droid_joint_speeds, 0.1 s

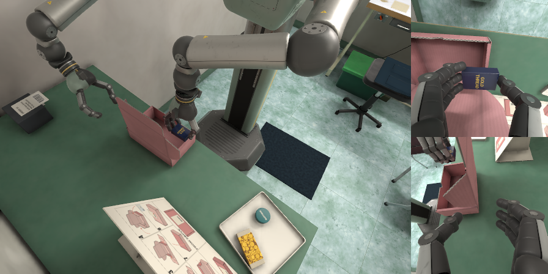R joints 81 28 -102 35 -69 55 101, 657 -212 943, -7 73 -68, 100 4 -5, 61, tips 0 -40 145, 23 38 146, 0 38 146, -23 39 146. L joints 92 16 -108 94 -71 -7 80, 534 45 913, 12 0 -99, -4 100 0, 60, tips 0 40 145, 23 -32 146, 0 -37 146, -23 -37 146. Torso joints 795. Base. Camera 867 364 1577, -46 -30 -84, -63 78 7

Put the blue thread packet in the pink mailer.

[0.00, -0.01, 0.00, 0.00, 0.00, 0.00, 0.00, 0.52, 0.000, 0.000, 0.000, 0.000, 0.000, 0.000, 0.000, 0.000, 0.000, 0.000, 0.000, 0.000, -0.18, -0.58, -0.03, -0.85, 0.08, 0.09, -0.23, 0.64, 0.000, 0.000, 0.000, 0.000, 0.000, 0.000, 0.000, 0.000, 0.000, 0.000, 0.000, 0.000, 0.000, 0.000, 0.000, 0.00]
